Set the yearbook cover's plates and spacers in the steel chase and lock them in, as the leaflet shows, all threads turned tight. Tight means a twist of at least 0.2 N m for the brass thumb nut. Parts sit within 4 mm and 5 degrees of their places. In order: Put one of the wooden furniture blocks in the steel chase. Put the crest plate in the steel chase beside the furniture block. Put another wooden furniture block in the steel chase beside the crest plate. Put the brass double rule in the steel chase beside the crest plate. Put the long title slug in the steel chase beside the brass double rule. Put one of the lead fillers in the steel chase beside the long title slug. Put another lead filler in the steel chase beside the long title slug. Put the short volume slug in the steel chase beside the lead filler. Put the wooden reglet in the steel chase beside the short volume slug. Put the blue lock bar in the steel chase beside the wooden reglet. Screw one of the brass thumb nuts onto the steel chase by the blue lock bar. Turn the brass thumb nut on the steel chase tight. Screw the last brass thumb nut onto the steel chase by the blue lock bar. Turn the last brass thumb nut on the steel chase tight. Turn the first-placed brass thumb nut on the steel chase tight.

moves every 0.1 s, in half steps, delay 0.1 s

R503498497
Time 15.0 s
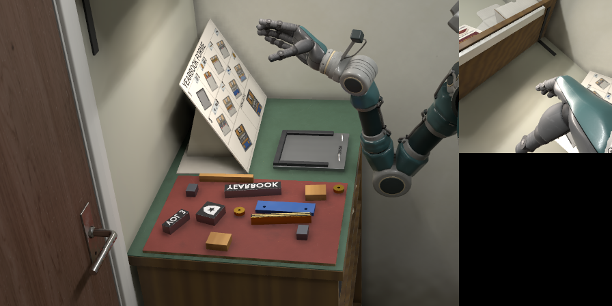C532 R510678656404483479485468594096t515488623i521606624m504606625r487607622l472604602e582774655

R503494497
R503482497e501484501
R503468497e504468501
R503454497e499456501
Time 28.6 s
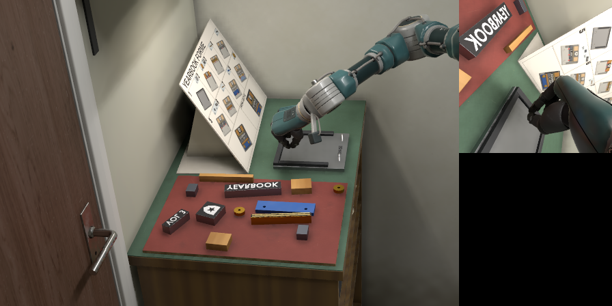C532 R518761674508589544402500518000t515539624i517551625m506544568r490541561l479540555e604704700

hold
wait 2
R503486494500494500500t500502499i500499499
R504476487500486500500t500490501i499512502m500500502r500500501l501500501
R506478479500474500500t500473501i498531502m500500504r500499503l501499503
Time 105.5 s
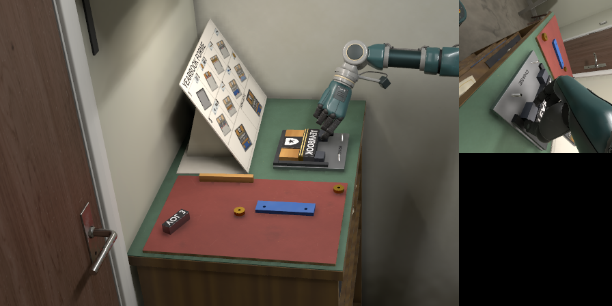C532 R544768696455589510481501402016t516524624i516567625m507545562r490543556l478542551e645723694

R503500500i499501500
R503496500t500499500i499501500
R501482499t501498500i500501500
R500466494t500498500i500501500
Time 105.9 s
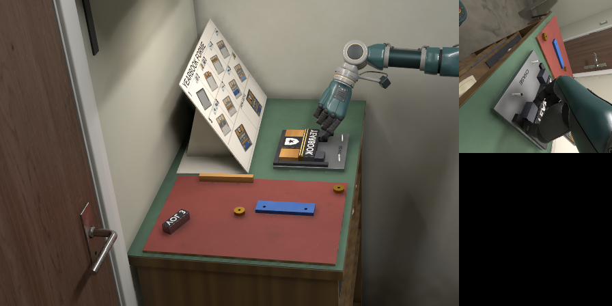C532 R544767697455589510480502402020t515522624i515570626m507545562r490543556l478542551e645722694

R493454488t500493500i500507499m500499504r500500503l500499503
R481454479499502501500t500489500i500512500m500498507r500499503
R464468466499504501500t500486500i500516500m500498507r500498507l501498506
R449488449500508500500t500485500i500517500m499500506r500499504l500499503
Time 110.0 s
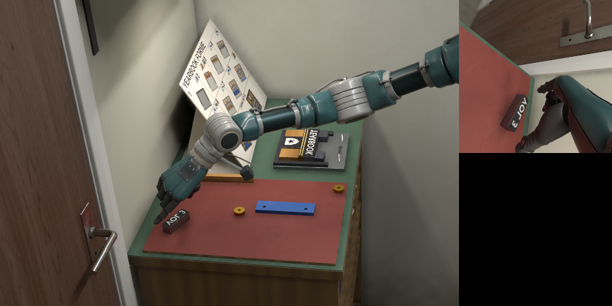C532 R448759610458584533441502419070t515488623i515603624m506543574r490540566l478539560e556714650

Re488460516
Re489462512
R503498497e488460507
R503498497e487460505
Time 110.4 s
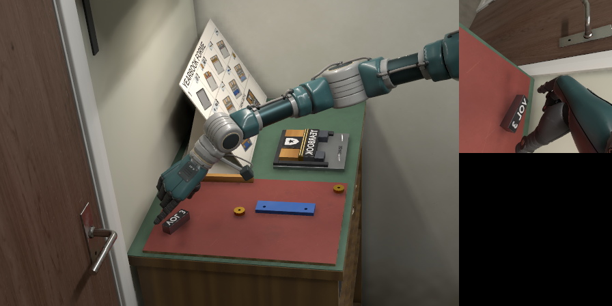C532 R448759610458585532441501419070t515488623i515603624m506543574r490540566l478539560e554705653

Re489460503
Re489460500
Re487464496
hold
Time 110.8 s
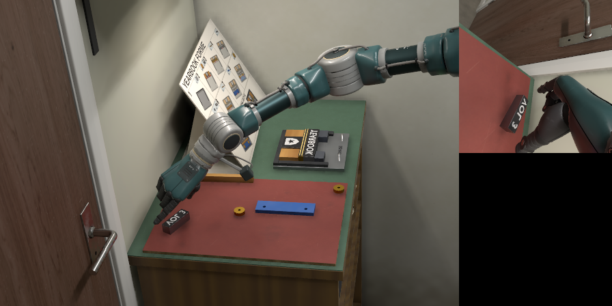C532 R447759610458585532441501419070t515488623i515603624m506543574r490540566l478539560e551697654

hold
hold
R504510498t500506501i500498500
R503522500t500509501i500495501
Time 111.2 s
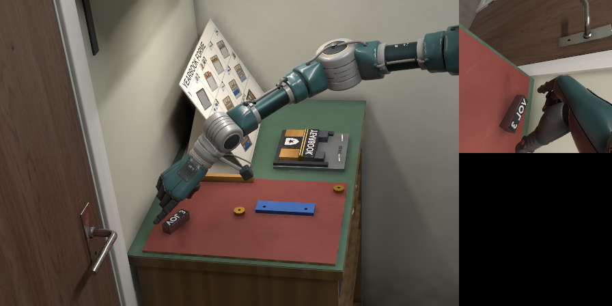C532 R447759611458585532441501419069t515489623i515603625m506543574r490540566l478539560e551696654

R503528500503500500500i500495501
R503524500t500506500i500499499
R504524498t500505500
R506522500t500506500i500504498
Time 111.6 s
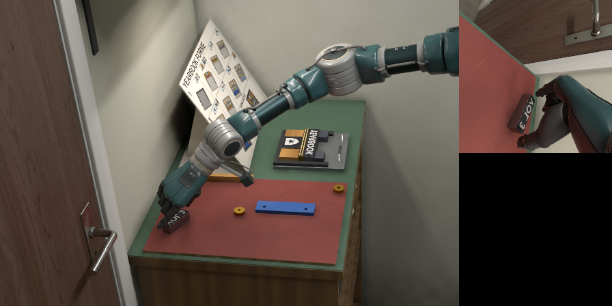C532 R447765611458585533441502419054t515499624i515593627m506543574r490540566l478539560e551700652

R504512498t500506500i500504498
Rt500506500i500506498
Rt500501500i500508498
Rt500517500i500490501m500500498r500500498l501500499
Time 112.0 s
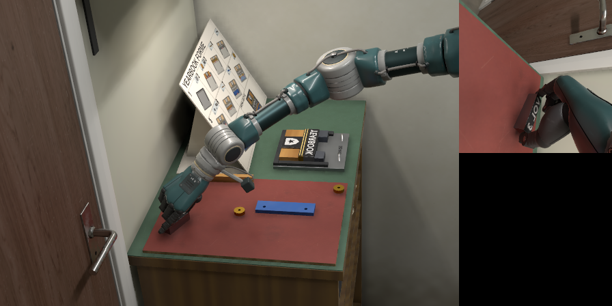C532 R448767611458585533441502419050t515504624i515594627m506543574r490540566l478539560e551701652

R503500497t501534496i501471501m500500497r500500497l501500497
Rt503545490i503457497m500500497r500500497
Rt503546490i503462497m500500497r500500497l501500497
Rt503548488i503464496m500500497r500500497
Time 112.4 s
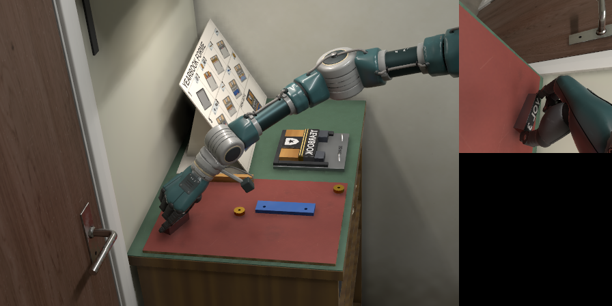C532 R447767611458585533441502419045t515506625i515589628m506543571r490540563l479539557e551701652

Rm500500497r500500497l501501498
R504498498m500500497r500500497l500500498
R503488497
R503472497t505542489i503462496m500500497r500501497l500500498
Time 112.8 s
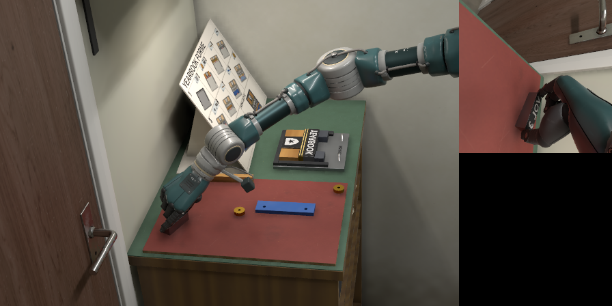C532 R448767611458585533441502419041t514510624i515589627m506543567r490540560l479539554e551700652

R506454500500502500500
R517440508500512500500
R532438516500524500500m500501498r500501499l500501499e510464539
R549458530500538500500e517474546
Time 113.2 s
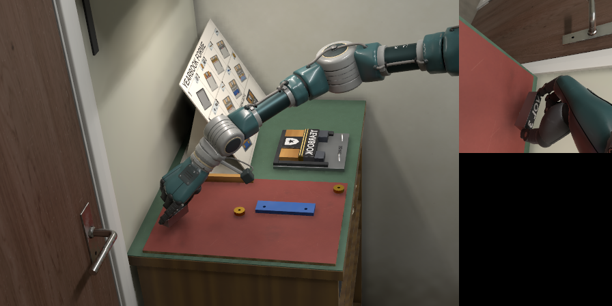C532 R450758613460585535436502423042t516510624i516590627m506543565r490541557l479539552e553694658

R565482539500552500500e520492543
R577496550500564500500t503542490m500501499r500501499l500501499e521504539
R582498555500572500500e519506532
R585498561500576500500
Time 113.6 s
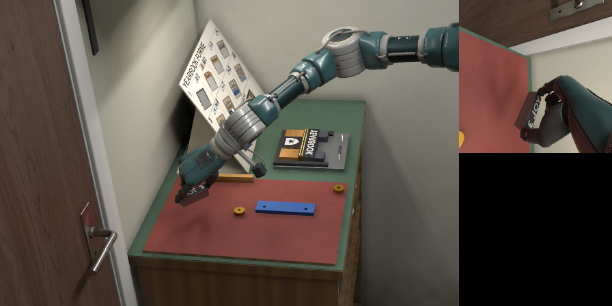C532 R464754623476585547411501454043t516510625i516590627m506545563r490542556l478541551e558694668

R587498562501578499500r499501499l500501500
R588498564501578499500
R590500562501578499500
R588500567503578497500e513506515
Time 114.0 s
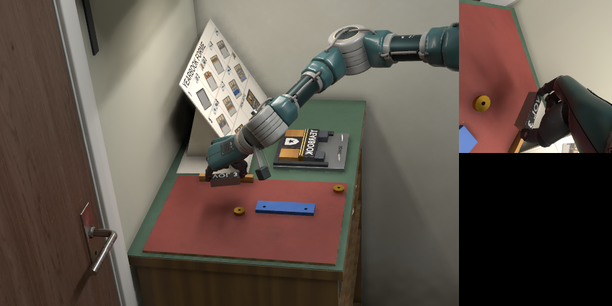C532 R483754637504585552400499509043t516510625i516590628m506545562r490543556l478542551e562696673

R588500567501576496500e513506515
R590498568501576496500e518510519
R590500568500578497500e523516522
R591500569500578497500e524500528
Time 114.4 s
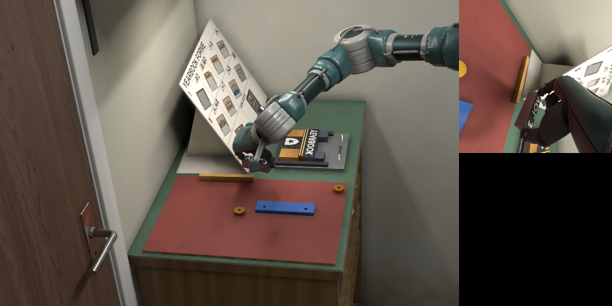C532 R502754652531586542420499560043t516510625i516590628m506545562r490543556l478542551e566698678

R593500568501576496500e521466533
R593498568501576496500e522442537
R593496571500578497500e527438539
R593498571500578497500e535446541
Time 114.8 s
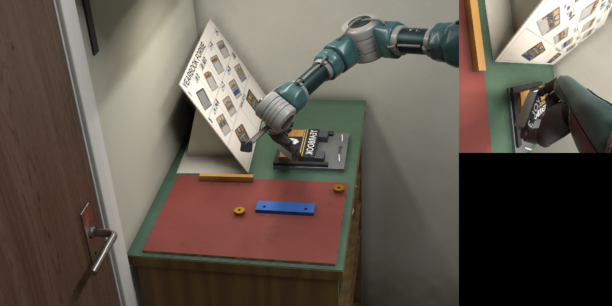C532 R522754666548586519464499593043t516510625i516590628m506545562r490543556l478542551e572688686

R591498569500576497500e545460542
R583498561499568499500e554476542
R571502550499556499500e548490534
R552518532499540499500e530496520
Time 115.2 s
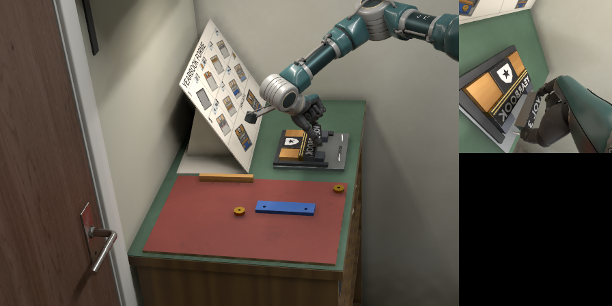C532 R540755680550586493515500599043t516510625i516590628m506545562r490543556l478542551e583683695

R532526519499524499500e510498507
R514518508500512497500e500500500
R506506500e500500500
Re500500500
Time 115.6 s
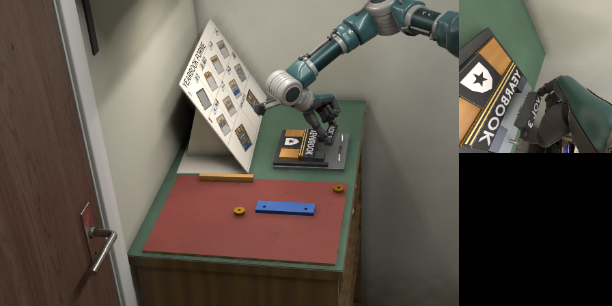C532 R546759684550585484531500595043t516510625i516590628m506545562r490543556l478542551e585682696

hold
hold
hold
R501502496501502501500
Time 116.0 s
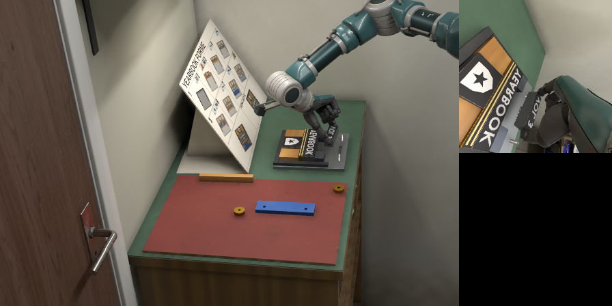C532 R546759684550585484531500595043t516510625i516590628m506545562r490543556l478542551e585682696

R500506492500504503500e493496496
R500514494e491494495
R500520497e490498493
R501524499e490506493
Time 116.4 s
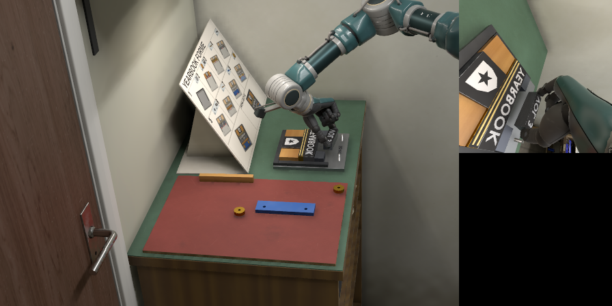C532 R546763683548586483533500595043t516510625i516590628m506545562r490543556l478542551e583682695

R503522497e490508493
R501514499
R500504497
R498498493
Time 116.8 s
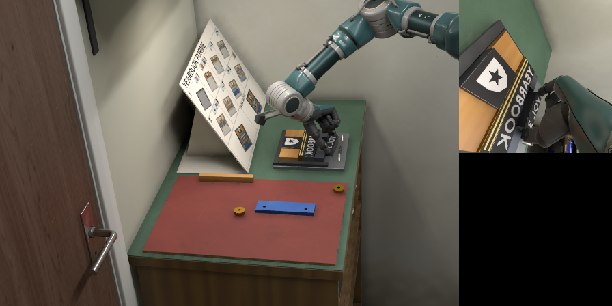C532 R546766683548586483532500595043t515510625i516590628m506545562r490543556l478542551e582683694

R498498490
R497498492500492500500
R498498496500484500500
R497498497500482500500
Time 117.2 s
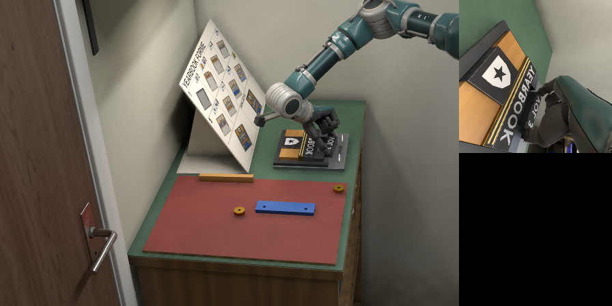C532 R545766682549586486527500596043t515510625i516590627m506545562r490543556l478542551e581683693

R500498497500482500500
hold
hold
R503502497t502532494i501470499
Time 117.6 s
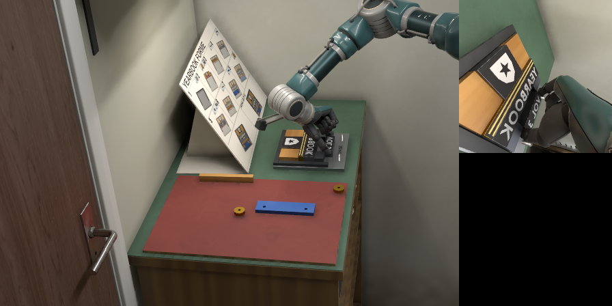C532 R545766682550586490520500598043t515510625i515591627m506545562r490543556l478542551e581682694

Rt501511499i500490501
Rt500499500i501500500
R503496497i501500500
R503480497t500498500i500501500
R503464497t500498500i500501500
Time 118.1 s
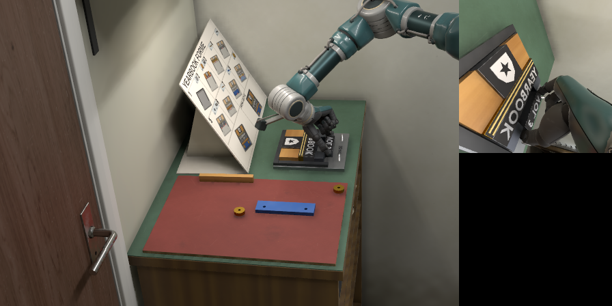C532 R545765682551586490519500598047t515508625i516594627m506545562r490543556l478542551e581682694

R503470497
Rt500499500m500498511r500498510l501497508
Rt500508500i500492501m500498509r500498508l501497507
Rt500495500i500501499m500500509r500499508l501498507
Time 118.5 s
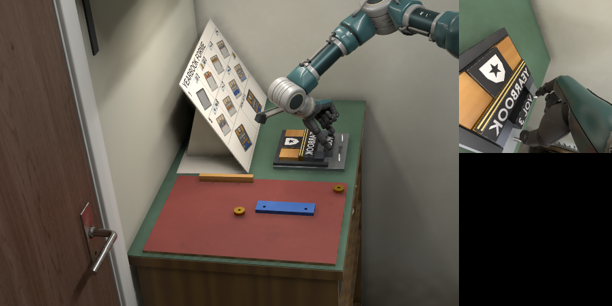C532 R545761682550586490519500598044t515508625i516592627m506543571r490541563l478539557e582681694

hold
R501498499i499504498m500500502
Rt500502500i500495499
R501500499t500510500i500491500
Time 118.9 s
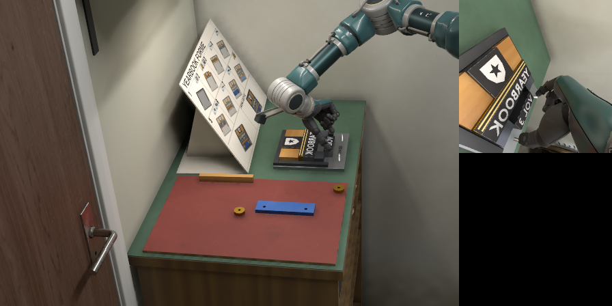C532 R545761682551586490519500598050t515503625i515592626m506544574r490541566l479539560e582681694

R507500498505498515500t500511500i500489500
R518498498510498539500t500510500i500489500
R532494498513498562500t500503500i500494500
R538494497515498572500t500511499i500490499m500500499r500500499l500500499
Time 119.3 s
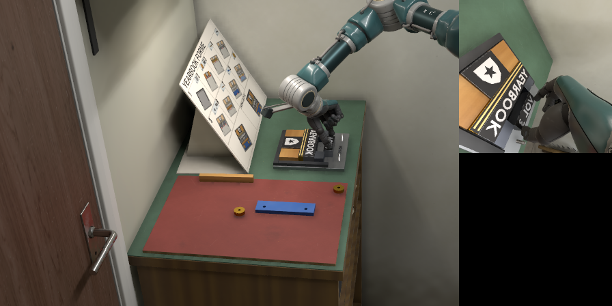C532 R547762682527596496518499598031t515515625i515579626m506543574r490541566l479539560e593680700

R534500496514498570500t500499500i500498500m500500501r501500500l500501500
R527512495512500563500t500502500i500499500m500500501
R517522494508500544500r500500501e543506513
R503526497505500521500
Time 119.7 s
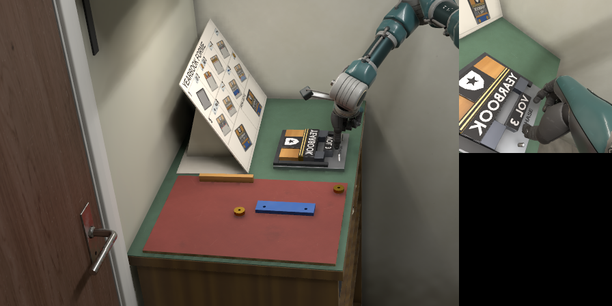C532 R551764682483598503517499599026t515518625i515576626m506543575r490541566l479540560e609681706

R489522500l500499500
R480512503500500500500
R475500504e491506497
R475498504e491506497
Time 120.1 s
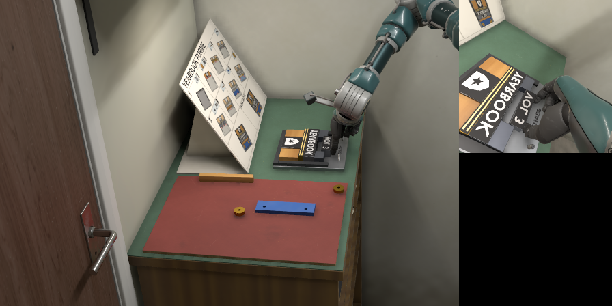C532 R547767683480598504517499599026t515519625i515576626m506543575r490541566l478539560e606682705

R483498503i500499500
R492498500
hold
Rt501500500
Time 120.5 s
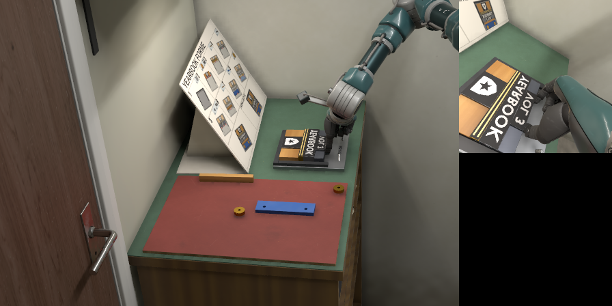C532 R544767683480598504517499599026t514519625i515575626m506543575r490541566l478539560e605683705

hold
R503494497t501499500
R513484495i500500499
R514470494
R510458495i500501500
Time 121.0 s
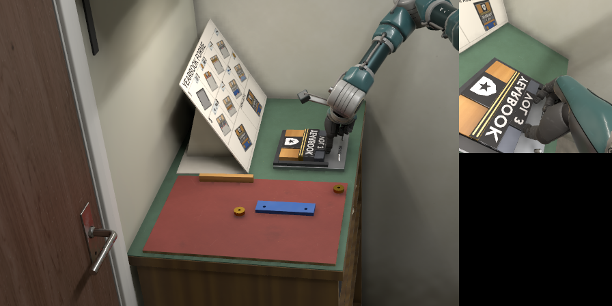C532 R546765683480598504517499599026t515518625i515575625m506543575r490541566l478539560e607682705

R491458492
R471466484500500497500
R445478473500500494500
R424490464500498492500
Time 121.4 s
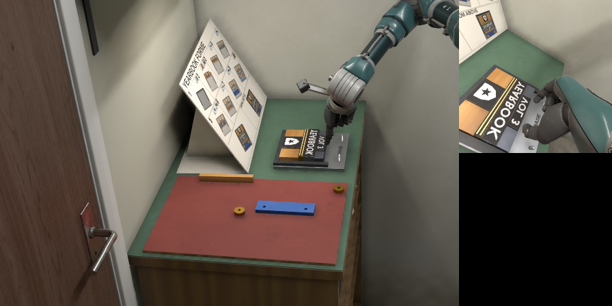C532 R542757681481598504517499599027t515518625i515576625m506543575r490541566l478539560e602681704

R408496455498498490500e401494459
R397498450498500490500
R389496448498500490500
R388496447498498490500
